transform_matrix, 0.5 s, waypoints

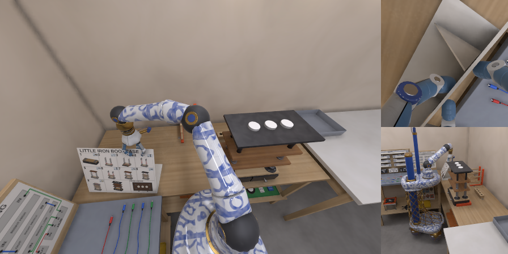R 449 394 1014, -1 1 -100, -100 9 1, 42, tips 0 6 141, 31 27 147, -32 25 146. Base. Head -6 46. Camera 21 144 1606, 69 -7 -72, -10 -100 0
matrix: -0.091 -0.996 -0.012 0.449 -0.996 0.091 0.005 0.394 -0.004 0.013 -1.000 1.014; gripper: 0.042; thumb: 0.000 0.006 0.141; index: 0.031 0.027 0.147; middle: -0.032 0.025 0.146
base: 0.000 0.000 0.000
head: -0.100 0.797

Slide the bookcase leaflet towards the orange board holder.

matrix: -0.089 -0.996 -0.005 0.452 -0.996 0.089 0.004 0.291 -0.003 0.005 -1.000 1.019; gripper: 0.046; thumb: 0.000 0.022 0.127; index: 0.031 0.016 0.146; middle: -0.031 0.016 0.146
